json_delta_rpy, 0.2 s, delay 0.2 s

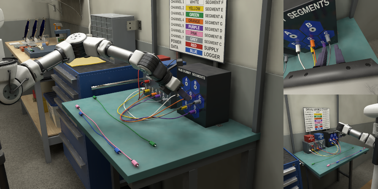R 939 -20 145, 70 15 -70, 21 -98 0, 23. Base. Camera 569 -1188 563, 15 94 -32, 98 -17 -4

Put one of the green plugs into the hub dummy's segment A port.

{"arm": {"position": {"x": -18.8, "y": -9.3, "z": -2.1}, "rotation": {"roll": 0.2, "pitch": -0.2, "yaw": -7.9}}}
